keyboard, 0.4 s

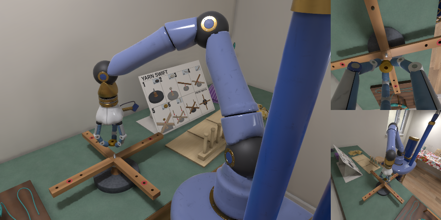R -181 491 685, -1 100 0, -2 0 -100, 25, tips 0 -20 146, 18 10 146, -19 10 146. Base. Camera 1471, 0 47 88, 100 -1 0

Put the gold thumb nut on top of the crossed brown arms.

> f9 x15
